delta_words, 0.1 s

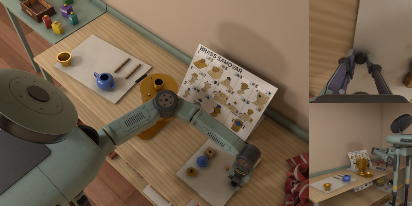R 333 1272 495, 0 100 0, -84 0 54, 26. Base. Camera 1311, -1 81 58, 100 1 0

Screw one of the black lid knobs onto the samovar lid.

R left 1 up 7 away 2 ccw 1 close 26 B500500500
